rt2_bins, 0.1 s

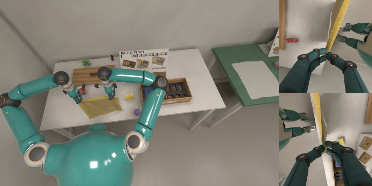R 366 -105 293, 0 1 -100, 100 -8 0, 0, tips 0 -9 147, 12 7 148, -12 6 148. L 366 112 291, 0 0 -100, -97 -25 1, 0, tips 0 10 145, 12 -5 146, -12 -4 147. Base. Camera -107 -244 1101, 50 -5 -86, -12 -99 -2

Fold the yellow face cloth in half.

0 132 128 124 128 128 128 255 128 128 128 128 128 128 128 128 128 131 128 125 129 128 127 255 128 128 128 128 128 128 128 128 128 128 128 128
